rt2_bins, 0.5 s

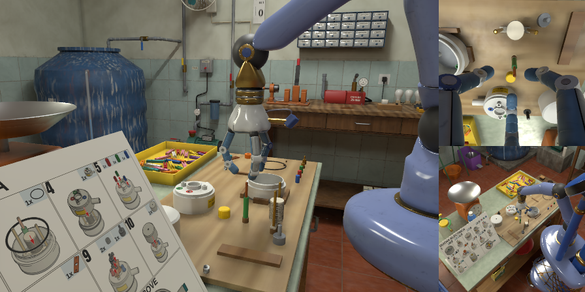R 401 215 140, -1 -2 -100, 19 98 -2, 49, tips 0 -37 146, 26 15 145, -26 15 145. Base. Camera 18 804 371, 60 -76 -25, -78 -62 1

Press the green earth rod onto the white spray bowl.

0 128 130 126 128 128 128 166 128 132 128 124 126 128 132 126 128 128 128 128
